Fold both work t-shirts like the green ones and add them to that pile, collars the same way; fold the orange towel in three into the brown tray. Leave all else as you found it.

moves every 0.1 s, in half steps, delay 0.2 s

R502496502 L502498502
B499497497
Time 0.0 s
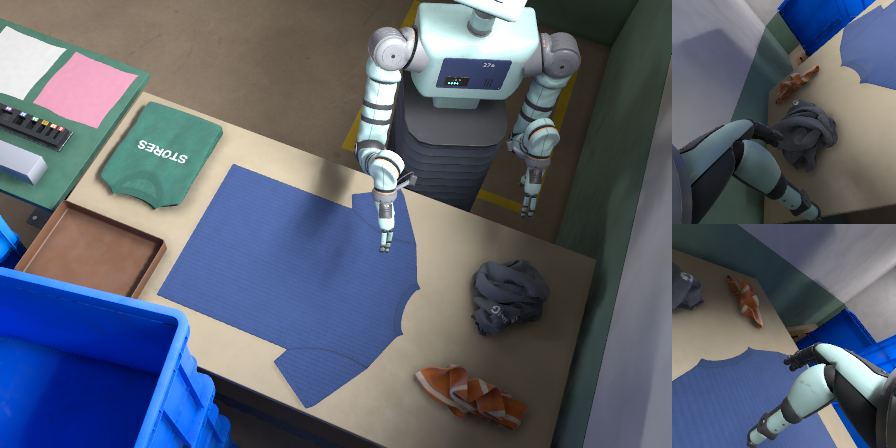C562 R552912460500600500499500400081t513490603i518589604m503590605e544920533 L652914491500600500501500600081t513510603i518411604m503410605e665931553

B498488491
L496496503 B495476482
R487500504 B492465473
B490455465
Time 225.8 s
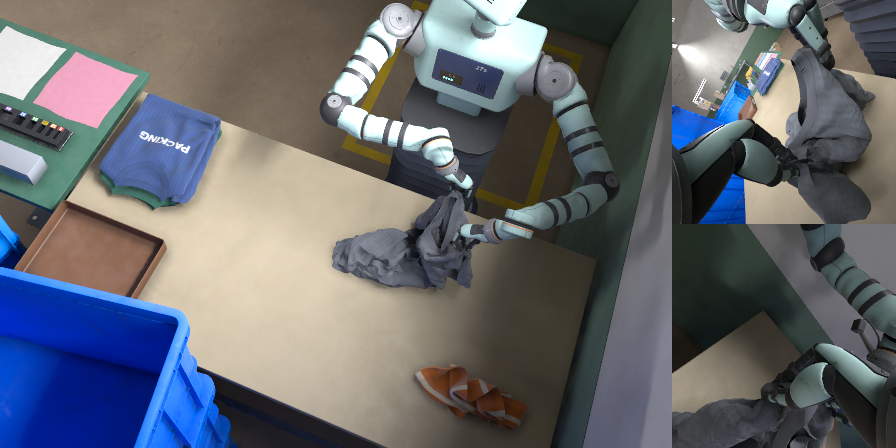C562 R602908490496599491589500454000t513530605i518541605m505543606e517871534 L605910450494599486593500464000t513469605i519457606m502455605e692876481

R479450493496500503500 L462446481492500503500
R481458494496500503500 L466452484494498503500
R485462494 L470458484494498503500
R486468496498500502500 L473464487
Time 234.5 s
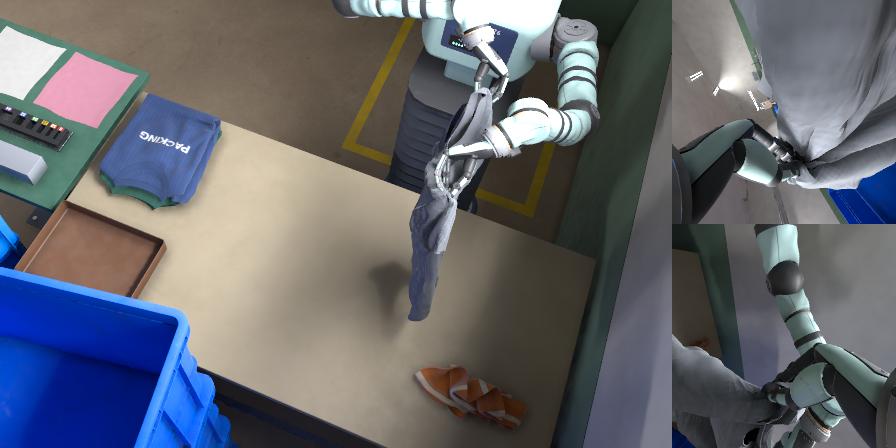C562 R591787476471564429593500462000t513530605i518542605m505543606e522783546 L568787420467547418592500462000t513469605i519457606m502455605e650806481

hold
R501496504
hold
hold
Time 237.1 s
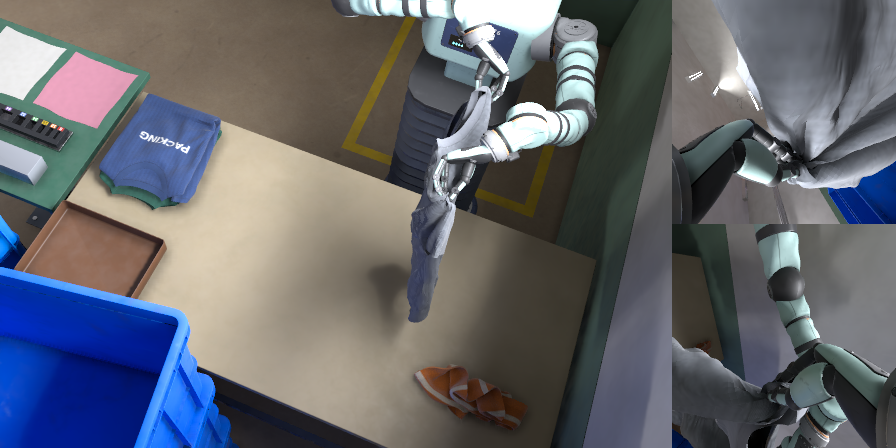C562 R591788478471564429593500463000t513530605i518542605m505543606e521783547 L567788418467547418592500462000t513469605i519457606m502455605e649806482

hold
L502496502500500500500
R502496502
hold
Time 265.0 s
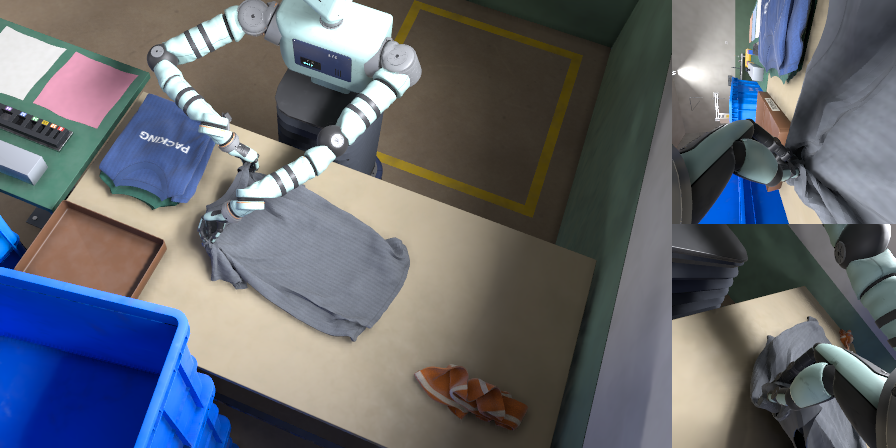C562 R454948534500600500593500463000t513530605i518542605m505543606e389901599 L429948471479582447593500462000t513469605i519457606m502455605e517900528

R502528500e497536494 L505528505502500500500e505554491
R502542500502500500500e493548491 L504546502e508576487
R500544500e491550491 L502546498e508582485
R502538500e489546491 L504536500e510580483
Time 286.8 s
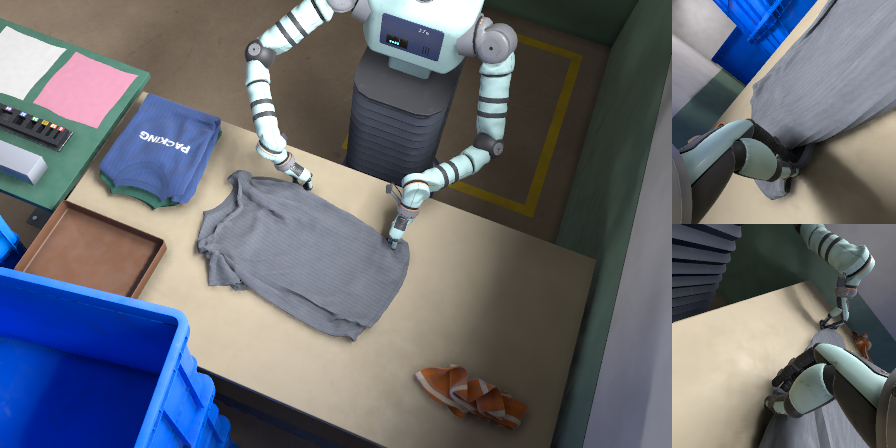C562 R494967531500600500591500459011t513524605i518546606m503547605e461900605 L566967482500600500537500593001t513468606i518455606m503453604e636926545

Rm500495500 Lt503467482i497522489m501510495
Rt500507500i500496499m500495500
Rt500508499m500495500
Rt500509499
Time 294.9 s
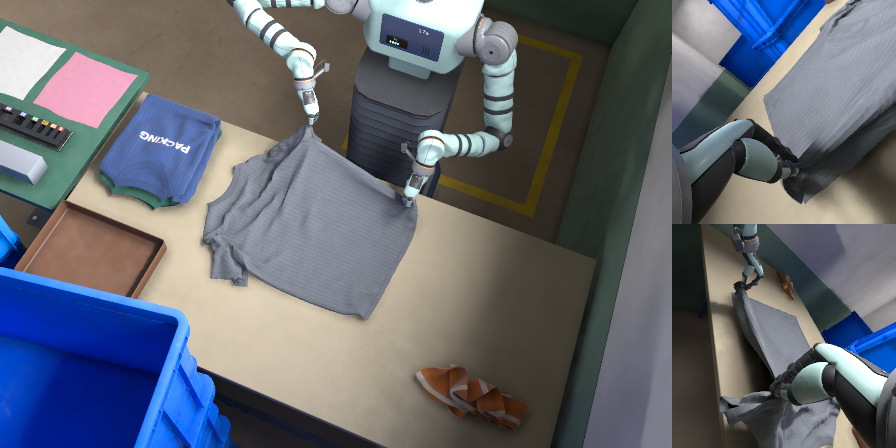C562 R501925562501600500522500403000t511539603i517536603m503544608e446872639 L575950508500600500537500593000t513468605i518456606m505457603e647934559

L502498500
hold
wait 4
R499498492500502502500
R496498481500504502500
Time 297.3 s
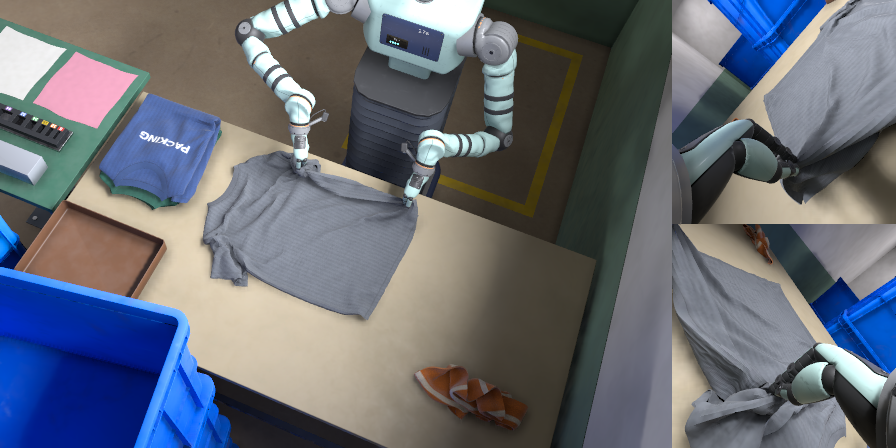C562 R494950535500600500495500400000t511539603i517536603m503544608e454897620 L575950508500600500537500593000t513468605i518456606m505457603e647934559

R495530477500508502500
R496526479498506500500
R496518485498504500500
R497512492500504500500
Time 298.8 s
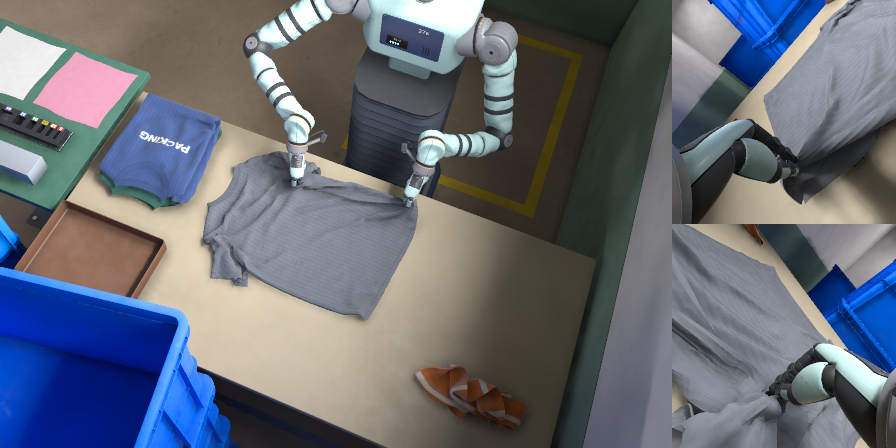C562 R492960528500600500488500401000t511539603i517536603m503544608e459904616 L576950508500600500537500593000t513468605i518456606m505457603e647934559

Rt502473502m501520498
Rt502477500i499517500m501515498
Rt500488500i499509500m500507500
Rt500496500m500502500
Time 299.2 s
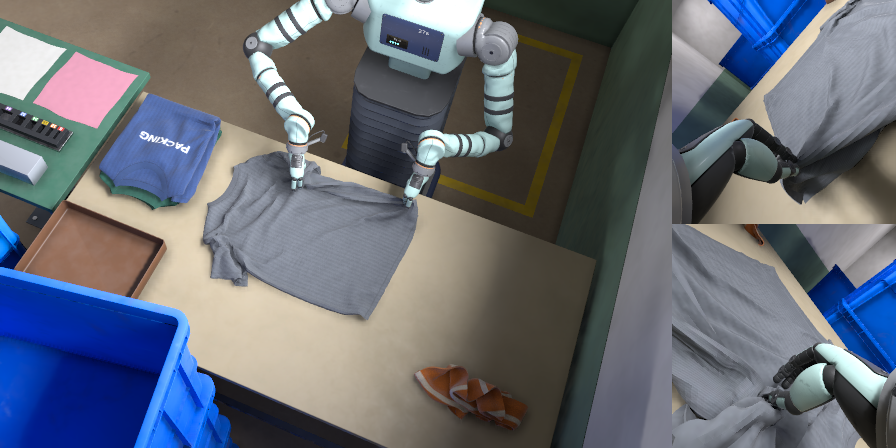C562 R492960528500600500488500401021t512524604i519556606m503559606e459904616 L576950508500600500537500593000t513468605i518456606m505457603e647934559

hold
hold
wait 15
R502482502
R502468502
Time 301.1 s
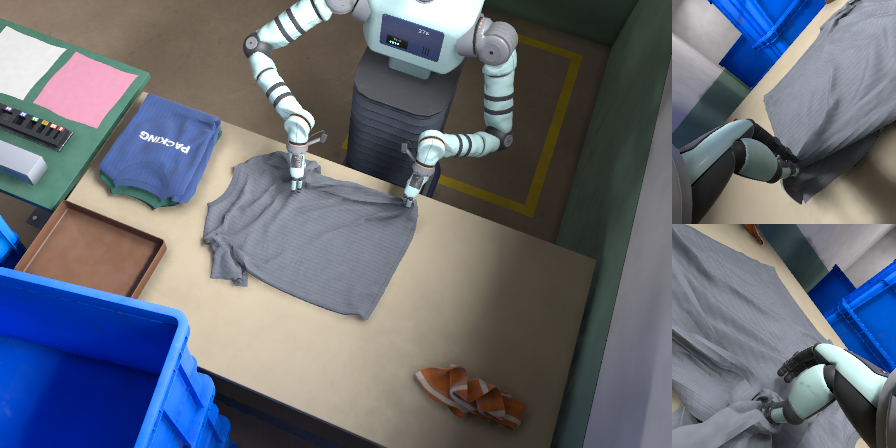C562 R492960528500600500488500401040t513513605i518565606m503566605e459904616 L576950508500600500537500593000t513468605i518456606m505457603e647934559

R500456504
R499448508
R497446512500498500500
R494450515500494500500
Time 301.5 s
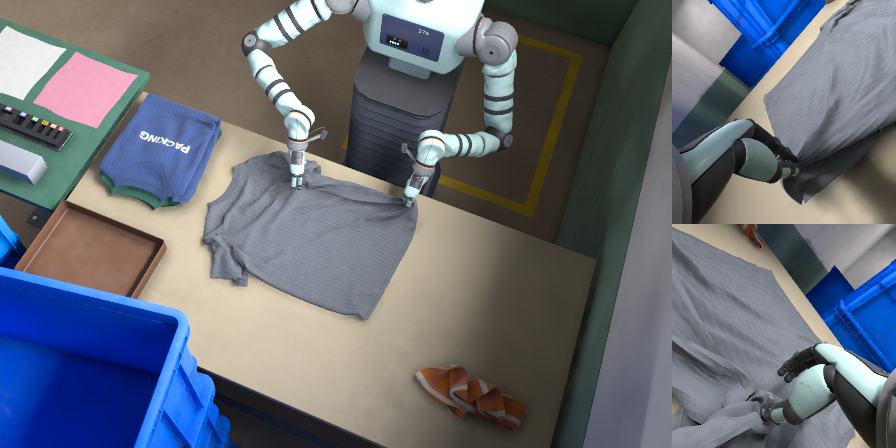C562 R491953529499600500488500401040t513513605i518565606m503566605e456900616 L575950508500600500537500593000t513468605i518456606m505457603e647934559

R491454521500490500500
R486458529500488498500
R479462538500488498500e476452535
R476466545502488500500
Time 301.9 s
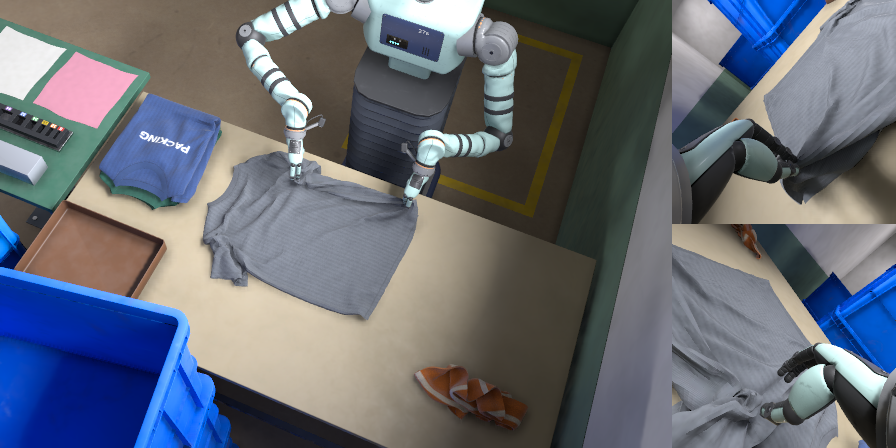C562 R490944532499600500492500400040t513513605i518565606m503566605e453894619 L576950508500600500537500593000t513468605i518456606m505457603e647934559

R471470553502488500500
R467472558500488500500
R460476566500488500500
R457480569500488500500
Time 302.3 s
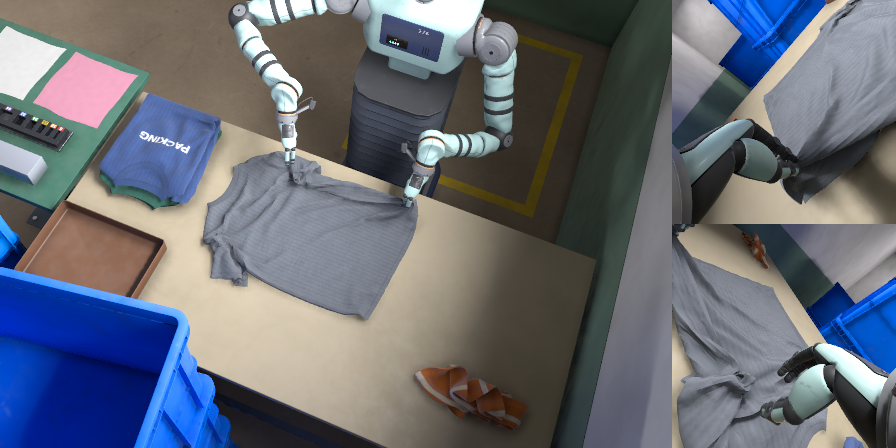C562 R483936543500600500502500400040t513513605i518565606m503566605e447880633 L575950508500600500537500593000t513468605i518456606m505457603e647934559

R459484568500490500500
R464490562502492500500
R472494549502492500500
R479496536
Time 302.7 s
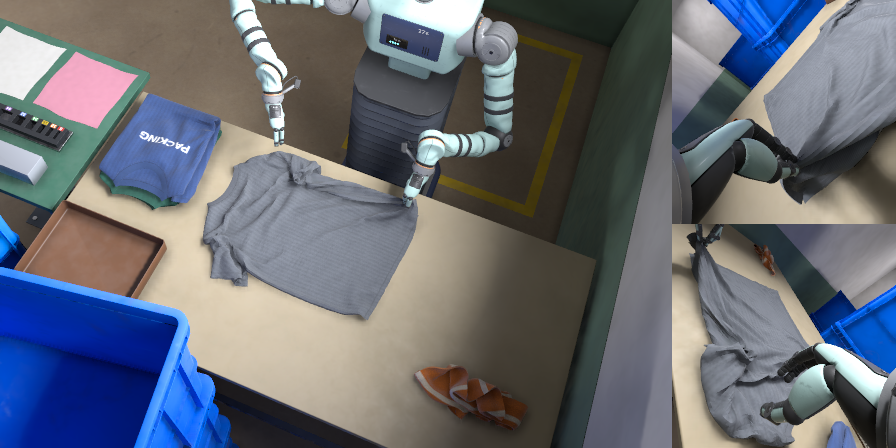C562 R475933556500600499510499400040t513513605i518565606m503566605e446869645 L575950508500600500537500593000t513468605i518456606m505457603e647934559

R489496521500498500500
R497496506
hold
hold
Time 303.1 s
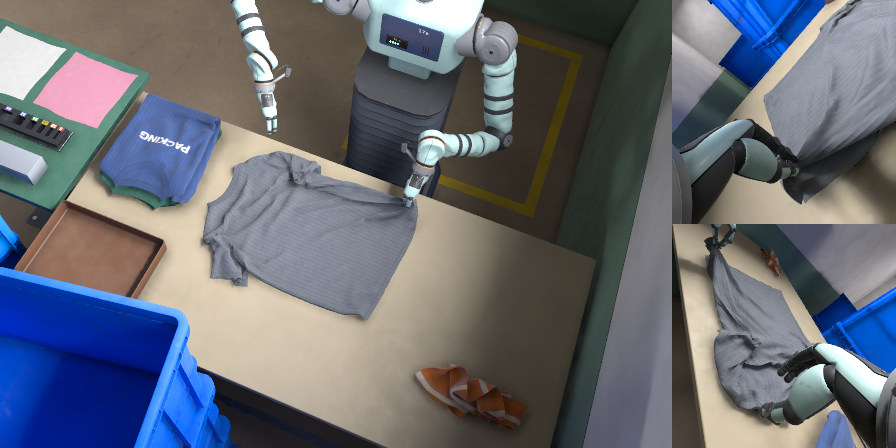C562 R470932564500600500514500401040t513513605i518565606m503566605e448859652 L575950508500600500537500593000t513468605i518456606m505457603e647934559

hold
hold
R504498502
R506498501
hold
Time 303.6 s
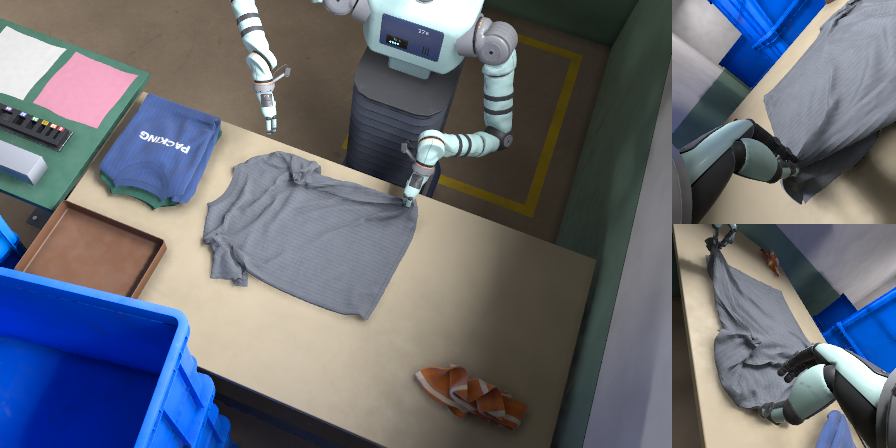C562 R470932564500600500514500401040t513513605i518565606m503566605e448859652 L575950508500600500537500593000t513468605i518456606m505457603e647934559

hold
R502496502
hold
R508500499t500502500i500499500m500498500
R517504496500502500500t500508499i500495499
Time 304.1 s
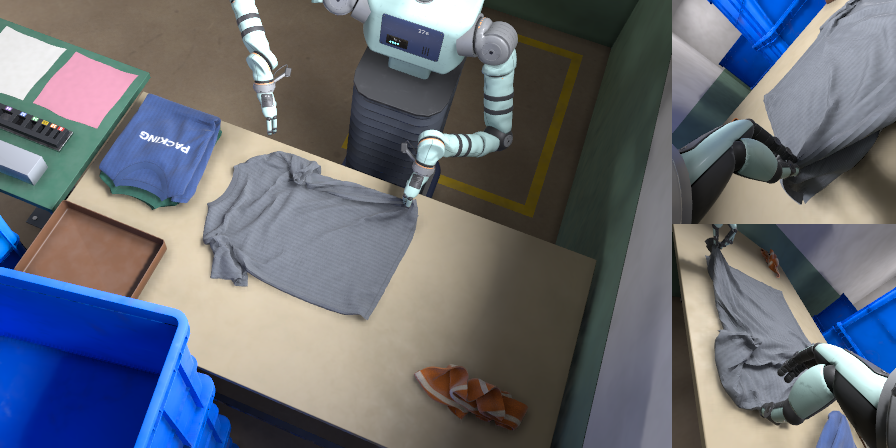C562 R470932564500600500514500401040t513513605i518565606m503566605e448860652 L575950508500600500537500593000t513468605i518456606m505457603e647934559

R525508491500506500500t500503500i500497500m500498500
R536514486500508500500t500505500i500497500m500498500
R542520483500510500500t501512498i500492499m500495499
R547524482500512500500t500502500i500498500m500499500
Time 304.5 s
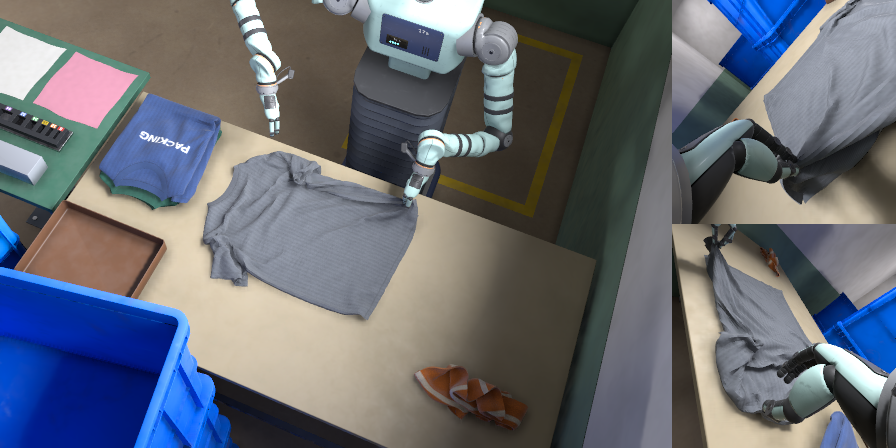C562 R473934563500600500512500401033t513518604i518562605m503564605e447863650 L575950508500600500537500593000t513468605i518456606m505457603e647934559

R549530480500512500500t500497500i500501500m500499500
R547534482500512500500
R542534483500512500500
R540536485500512500500
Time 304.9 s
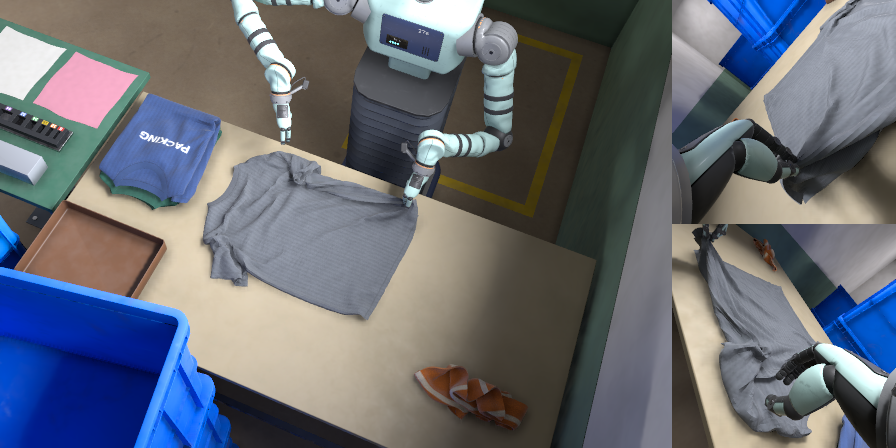C562 R483940559500600500503500400026t513522604i518559605m503562605e447877644 L575950508500600500537500593000t513468605i518456606m505457603e647934559

R536540484500512502500
R534540486500512502500
R532542488500514500500
R528544487500514500500
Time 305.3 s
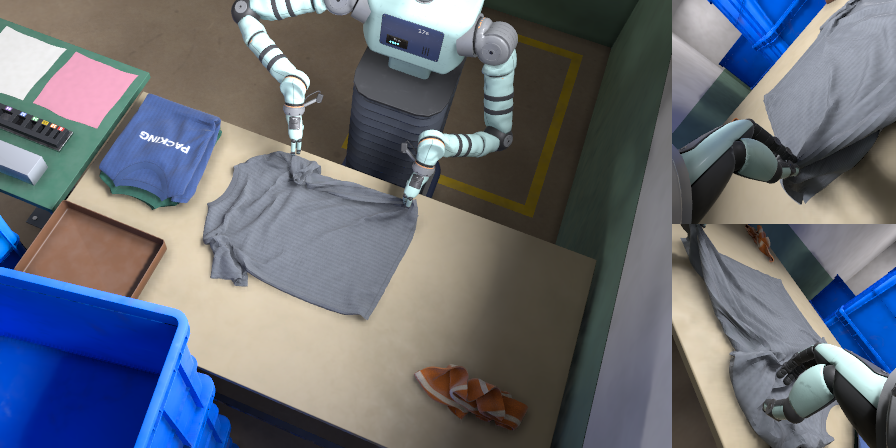C562 R491949555500600500494500400031t513518604i518561605m503561605e450892638 L575950508500600500537500593000t513468605i518456606m505457603e647934559

R524544489500510500500
R519540492498510500500
R513534496498508500500
R508526497500506502500
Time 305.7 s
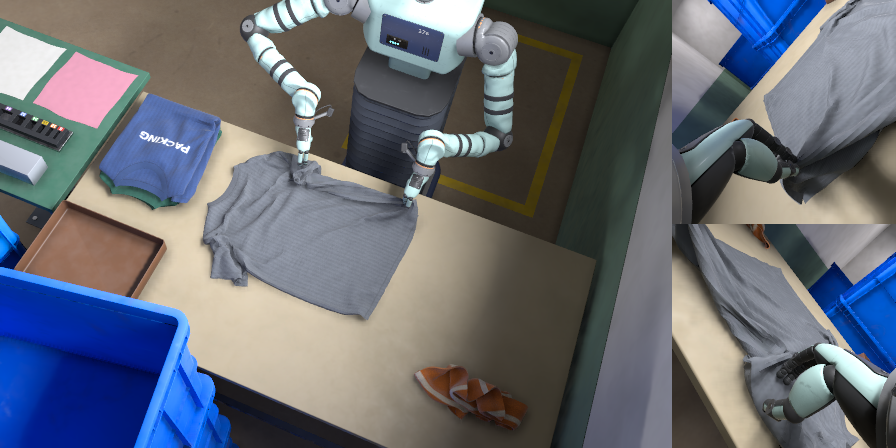C562 R497959551500600501484501401031t513518604i518561605m503561605e456905633 L575950508500600500537500593000t513468605i518456606m505457603e647934559

R506514499
R504504500500502500500
Ri500501500
hold
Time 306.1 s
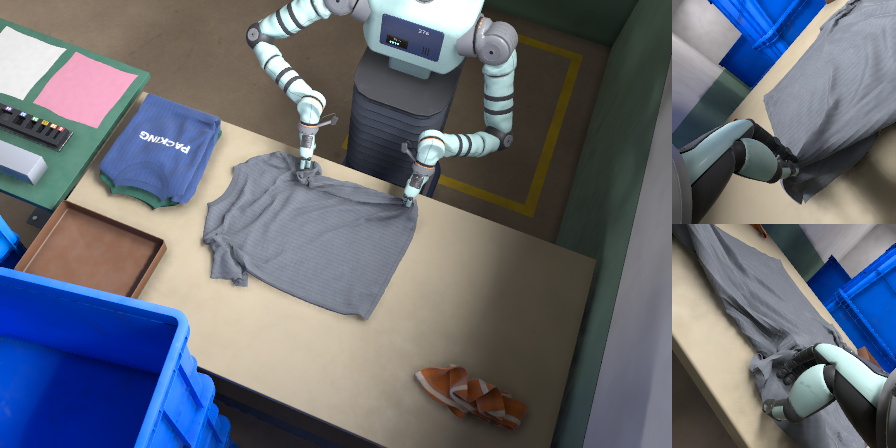C562 R499965550500600500480500402031t513518604i518561605m503561605e460911633 L576950508500600500537500593000t513468605i518456606m505457603e647934559

hold
R502500500
hold
hold
hold
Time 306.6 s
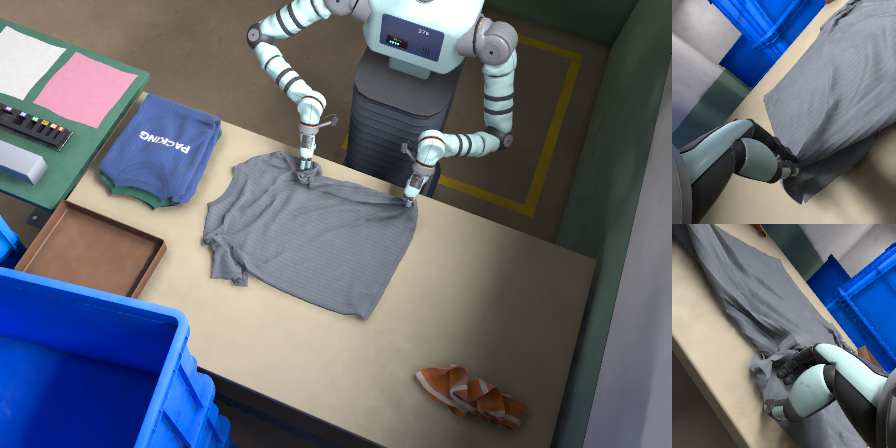C562 R499966550500600500479500402031t513518604i518561605m503561605e460911633 L576950508500600500537500593000t513468605i518456606m505457603e647934559

R502500502
Rm500501501
R500500500
R500500500
hold
R502502502i501501501
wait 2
Ri500501500
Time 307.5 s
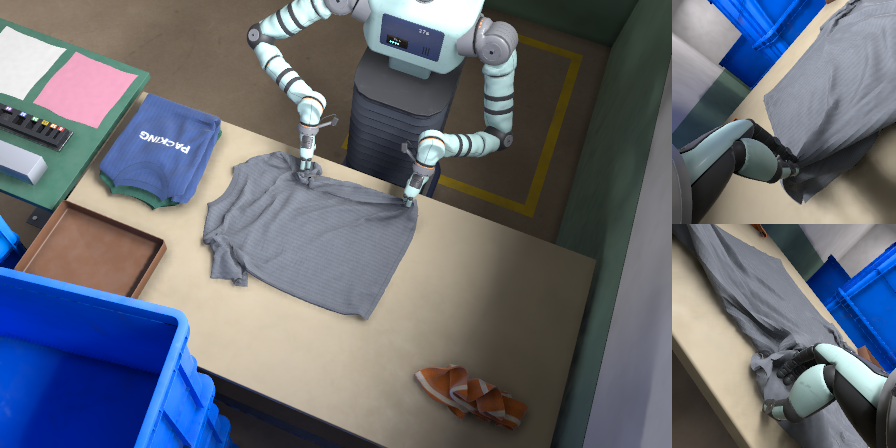C562 R499966550500600500479500402031t513518604i518561605m503561605e460911633 L576950508500600500537500593000t513468605i518456606m505457603e647934559

Rm500502501
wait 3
Rt500504500i500494500m500495500
hold
Rt500504500i500494500m500495500
Rt500504500i500494500m500495500
Ri500494499m500495500
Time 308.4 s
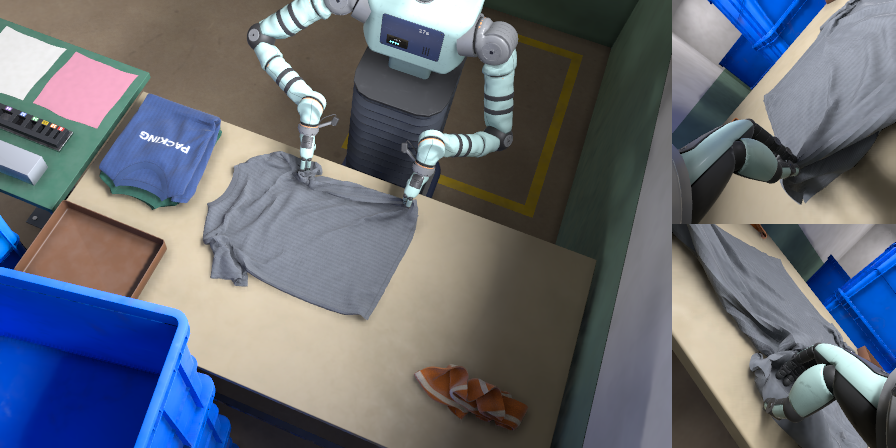C562 R499966550500600500479500402025t513520604i518558606m503558605e460911633 L576950508500600500537500593000t513468605i518456606m505457603e647934559

Rt500503500i500493499
Rt500504500i500494500m500496500
R500502502m500496500
Rt500504500i500495500m500496500
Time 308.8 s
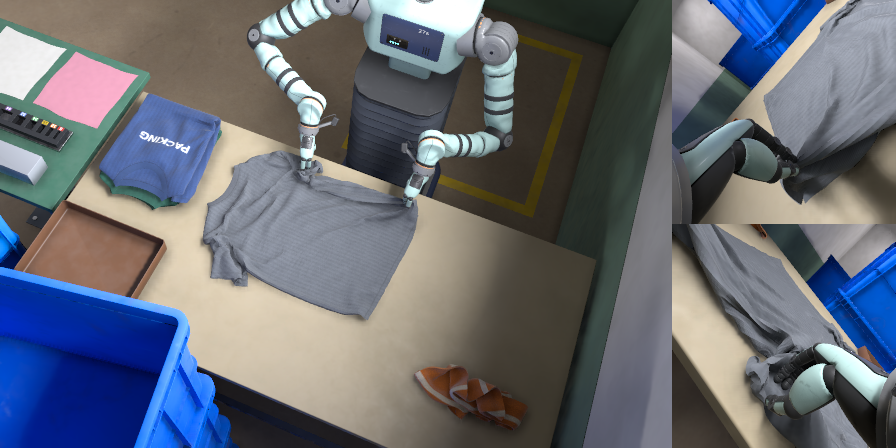C562 R499966550500600500479500402016t513523604i518551605m504552605e460911633 L576950508500600500537500593000t513468605i518456606m505457603e647934559

Rt500504500i500494499m500496500
R502502502t500504500i500494499m500496500
Rt500505500i500494499m500496500
Rt500505500m500496501
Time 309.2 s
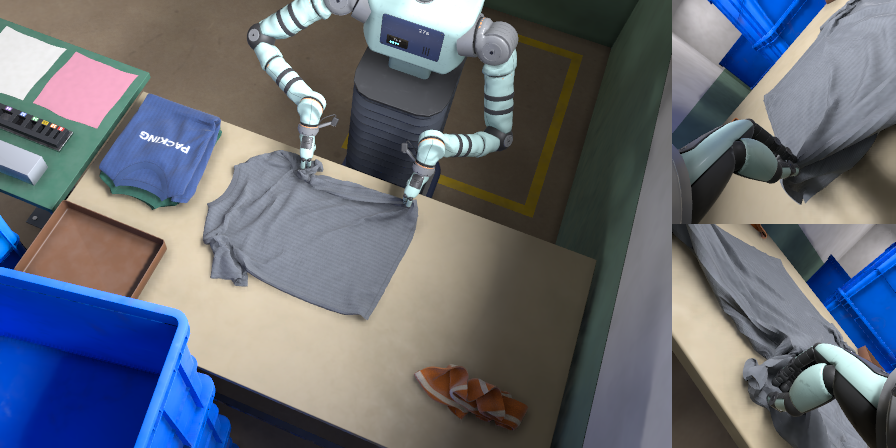C562 R499966550500600500479500402008t513527604i518546606m504548605e460911633 L576950508500600500537500593000t513468605i518456606m505457603e647934559

Rt500506500i500495499m500496501
Rt500507500m500496501
hold
Rt501516495i498492497m500495498
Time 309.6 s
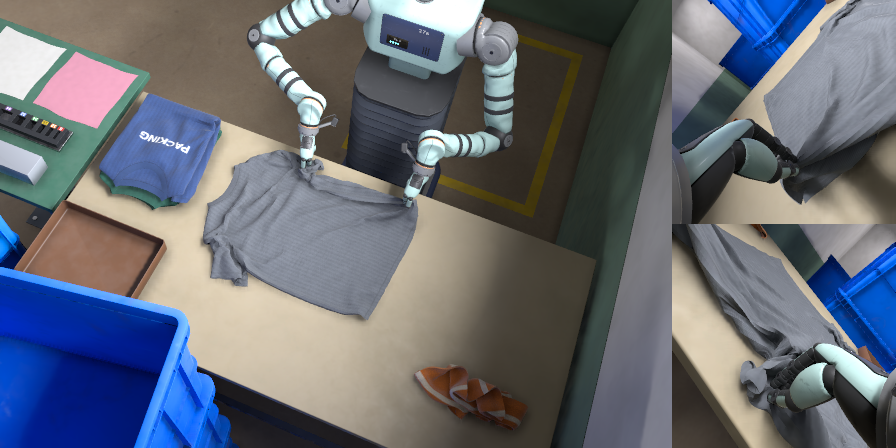C562 R499966550500600500479500402001t513529606i519542605m504544606e460911633 L576950508500600500537500593000t513468605i518456606m505457603e647934559

Rt503528488i497484492m501490495
Rt504535482i496478488m501488493
hold
hold
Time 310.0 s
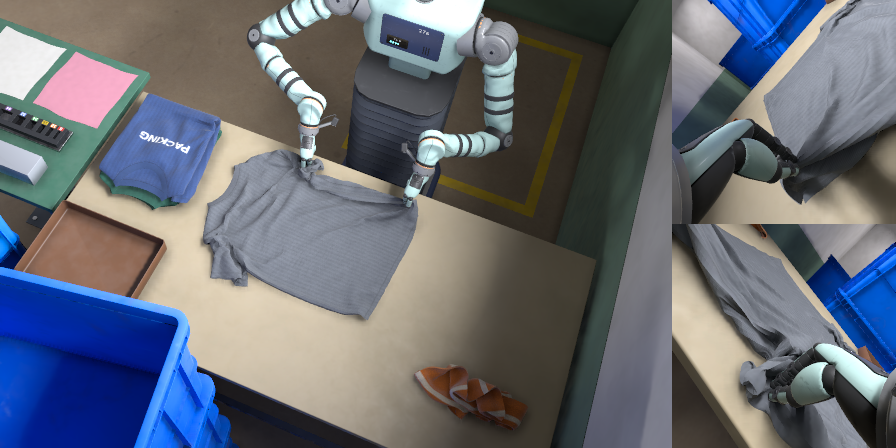C562 R499966550500600500479500402000t512531606i518541605m504542605e460911632 L576950508500600500537500593000t513468605i518456606m505457603e647934559

hold
hold
hold
R500502502
hold
Rm501490495
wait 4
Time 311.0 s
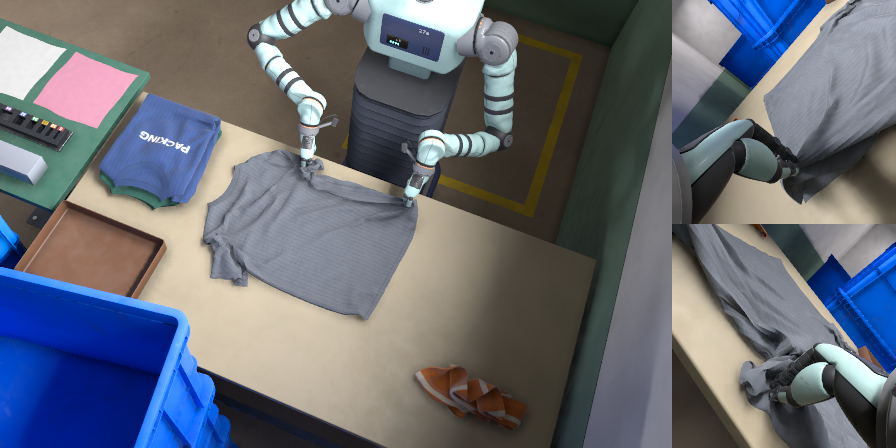C562 R499966550500600500479500402000t512532606i518540605m504540605e460911632 L576950508500600500537500593000t513468605i518456606m505457603e647934559

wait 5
R497494506500496500500 L503498504
R497486512500494500500 L503498508
R494478515500492500500 L505500511
R492470519500488500500 L506500515
R491462523500484500500 L506502517
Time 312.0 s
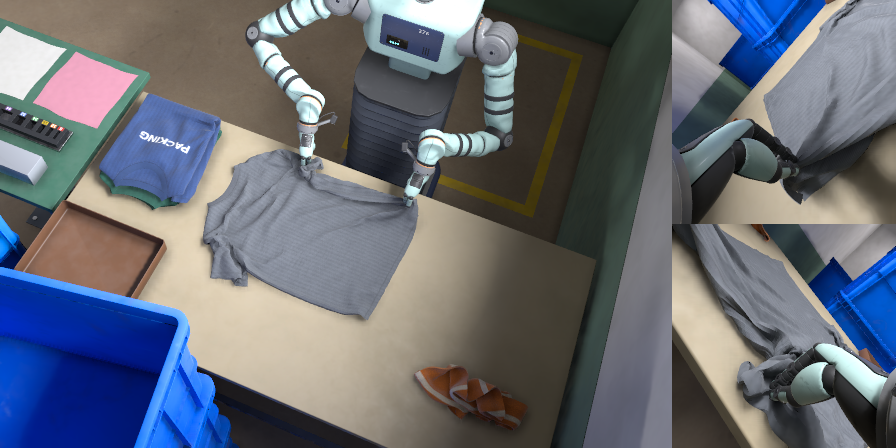C562 R498965552500600500482500402000t512533605i518539605m504541605e459910633 L576950509500600500537500593000t513468605i518456606m505457603e647934560

R489460527500484500500 L506502517
R488464531500484500500 L508504517
R488468533500482500500 L508506517
R488474535500482500500 L508504517
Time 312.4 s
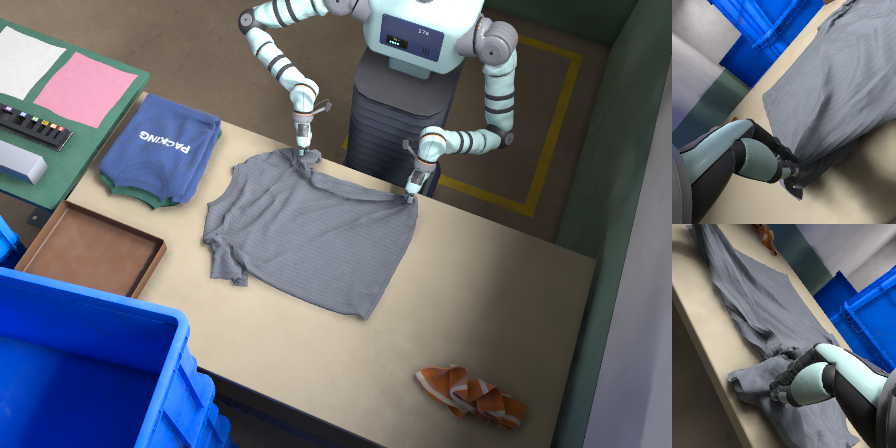C562 R496957557500600500494500400000t511533605i518539605m504541605e454901638 L577951512500600500537500593000t513468605i518456606m505457603e649935562

R489480537500480500500 L508504517
R489486539500480500500 L508506515
R487490539500480500500 L506506515
R489490541500480500500 L506506515
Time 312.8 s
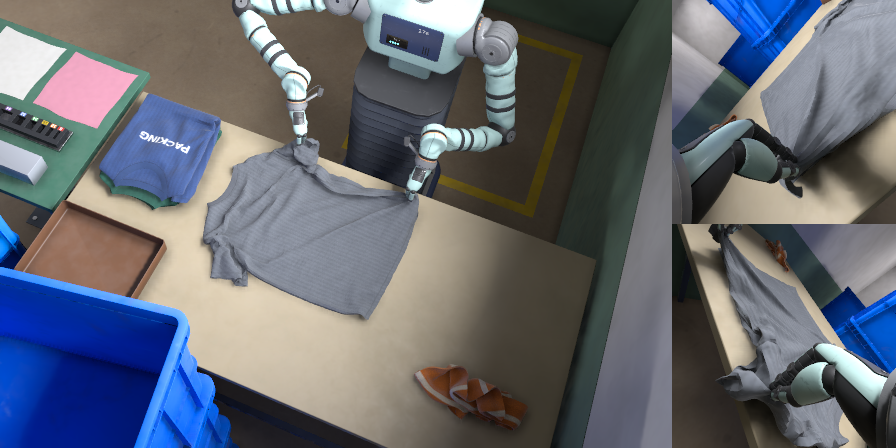C562 R493952566500600500510500401000t511533605i518539604m504541605e449886646 L578953516500600500537500593000t513468605i518456606m505457603e651936566

R488492545500478500500 L508508513
R488492545500478500500 L508508513
R490494545502480500500 L506508513
R491494541502484500500 L505508511
